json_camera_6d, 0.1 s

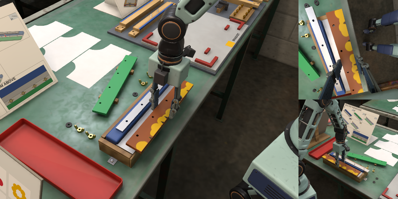R 44 24 841, -5 72 70, 85 40 -35, 49. Base. Camera 1520, 5 -71 -70
{"arm": {"position": [0.044, 0.024, 0.841], "rotation": [0.524, -0.575, 0.628, 0.850, 0.395, -0.348], "gripper": 0.049}, "base": [0.000, 0.000, 0.000]}

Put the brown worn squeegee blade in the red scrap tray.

{"arm": {"position": [0.038, 0.013, 0.826], "rotation": [0.494, -0.589, 0.640, 0.868, 0.375, -0.326], "gripper": 0.039}, "base": [0.000, 0.000, 0.000]}
